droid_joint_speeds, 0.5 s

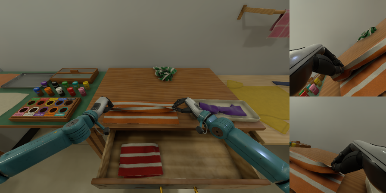R joints 26 45 -32 106 51 -10 25, 569 -162 878, 43 65 -62, 79 6 61, 0, tips 14 41 125, 22 46 124, 8 49 126. L joints 39 50 -54 120 -14 -50 75, 571 186 879, 60 -14 -79, -79 8 -61, 0, tips 15 -42 125, 22 -52 126, 6 -47 124. Torso joints 247. Base. Head 0 42. Camera 176 0 1308, 74 0 -67, 0 -100 0

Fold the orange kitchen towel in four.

[-0.40, 0.00, 0.15, 0.15, -0.16, 0.19, -0.08, 1.00, 0.000, 0.000, 0.000, 0.000, 0.000, 0.000, 0.000, 0.000, 0.000, -0.42, 0.05, 0.08, 0.14, -0.55, 0.04, 0.27, 1.00, 0.000, 0.000, 0.000, 0.000, 0.000, 0.000, 0.000, 0.000, 0.000, 0.000, 0.000, 0.000, 0.000, 0.00, 0.00]
